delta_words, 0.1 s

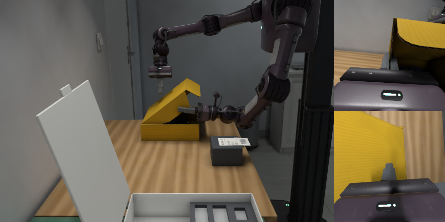R -44 364 1518, -4 91 -42, -100 0 9, 0. L 48 406 1348, -99 -13 7, 7 -2 100, 3. Base. Camera 554, -1 29 96, 100 3 0

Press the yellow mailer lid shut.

R right 2 down 17 near 10 tipaway 0 L right 0 tipaway 0 open 2 B500500500
